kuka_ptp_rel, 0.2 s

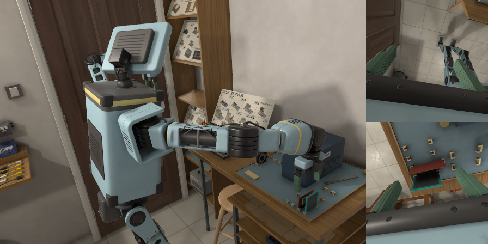R joints 105 62 -112 64 -80 76 91, 490 -561 115, -1 0 -100, 100 0 -1, 104. L joints 13 118 11 119 121 -88 31, 312 410 348, 0 0 -100, 0 -100 0, 110. Torso joints 509. Base. Camera -308 -1102 791, 43 81 -39, 85 -51 -12

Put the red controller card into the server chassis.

R: PTP_REL {A1 -2.50, A2 -0.31, A3 0.10, A4 -0.65, A5 0.16, A6 -2.65, A7 -0.60}
L: PTP_REL {A1 -0.10, A2 0.07, A3 0.08, A4 -0.02, A5 0.04, A6 0.04, A7 0.01}
